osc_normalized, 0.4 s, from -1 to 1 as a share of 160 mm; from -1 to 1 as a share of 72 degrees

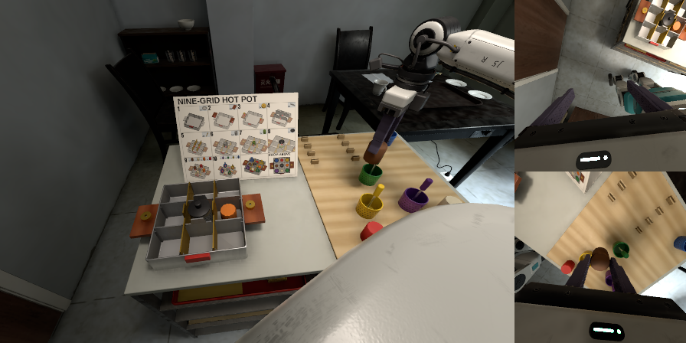R 328 -591 217, 0 -1 -100, 13 -99 1, 47. L 301 322 497, 0 0 -100, 0 -100 0, 128. Base. Head -34 45. Camera 137 -46 571, 59 -40 -70, -57 -82 0

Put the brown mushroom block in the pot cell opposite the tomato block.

[0.186, 0.307, -0.005, 0.000, 0.000, 0.000, 0.48, 0.000, 0.000, 0.000, 0.000, 0.000, 0.000, -1.00, 0.000, 0.000, 0.000, 0.000, 0.000]
